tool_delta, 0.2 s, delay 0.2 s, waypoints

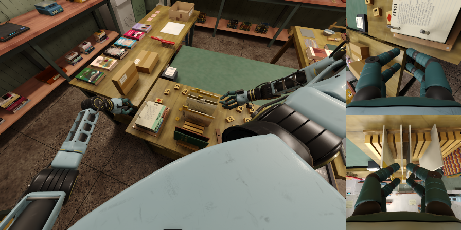R 303 562 413, -67 70 24, -36 -3 -93, 13, tips 18 -15 131, 19 14 131, -19 14 131, -19 -14 131. L -276 591 401, 33 80 51, -14 57 -81, 11, tips 19 13 131, 19 -14 131, -19 -14 131, -19 14 131. Base. Head -30 60. Camera 739, 0 87 50, 100 0 0

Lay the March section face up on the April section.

R505498514502501498500t500501500i500500500m500500500r500500500 L499500500500500500499t500500500i500500500m500500500r500500500 B500500501
